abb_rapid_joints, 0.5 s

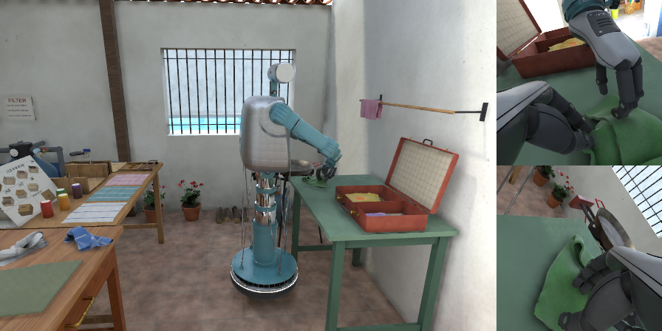R joints 59 10 -93 68 93 -45 -68, 393 57 48, 10 4 -99, -36 93 0, 40, tips 15 19 124, 21 74 125, 4 74 126. L joints 51 23 -66 48 106 -66 -57, 447 121 51, -43 -16 -89, -34 94 0, 0, tips 15 -37 126, 20 -52 126, 2 -50 126. Torso joints 400. Base. Camera -273 -1755 682, 9 96 -27, 100 -9 0
T_ROB_R: MoveAbsJ [59.4,10.1,-92.8,68.5,93.4,-44.5,-67.5], vmax, fine, tool0;
T_ROB_R: g_MoveTo 39.8;
T_ROB_R: Set_thumb [15.2,19.3,124.1];
T_ROB_R: Set_index [21.4,74.1,125.4];
T_ROB_R: Set_middle [3.9,74.1,125.6];
T_ROB_L: MoveAbsJ [51.4,22.6,-65.9,47.7,106.0,-66.4,-57.4], vmax, fine, tool0;
T_ROB_L: g_MoveTo 0.0;
T_ROB_L: Set_thumb [15.0,-36.8,125.7];
T_ROB_L: Set_index [20.2,-51.9,125.5];
T_ROB_L: Set_middle [2.5,-49.6,126.0];
Set_torso [400.4];
Set_base [0.0,0.0,0.0];

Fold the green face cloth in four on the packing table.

T_ROB_R: MoveAbsJ [58.9,7.6,-91.3,63.1,95.4,-45.9,-71.5], vmax, fine, tool0;
T_ROB_R: Set_thumb [15.4,19.4,124.1];
T_ROB_R: Set_index [21.5,73.9,125.4];
T_ROB_R: Set_middle [3.9,74.2,125.6];
T_ROB_L: MoveAbsJ [51.4,22.7,-66.1,47.9,105.7,-66.2,-57.1], vmax, fine, tool0;
T_ROB_L: Set_thumb [18.6,-69.6,110.9];
T_ROB_L: Set_index [19.4,-33.4,116.8];
T_ROB_L: Set_middle [4.9,-38.6,119.9];
Set_base [0.0,-0.1,0.0];
